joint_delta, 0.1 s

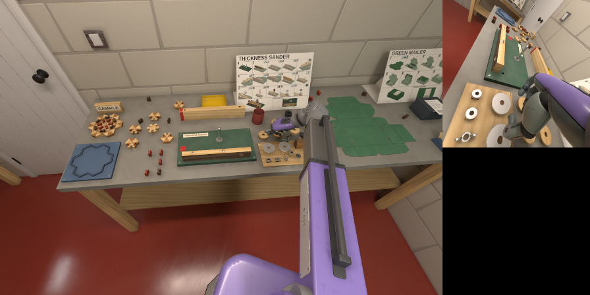R joints -4 84 176 37 -81 -89, 693 157 83, 1 -1 -100, 5 100 -1, 23, tips 16 18 106, 16 76 106, 6 36 87, -8 31 78, -18 32 70. Torso joints 697. Base. Camera 27 196 829, 57 20 -80, 33 -94 0

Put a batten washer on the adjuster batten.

R489479480496423373495t501504498i501497499m500500500r499500499l500500500 B500500500
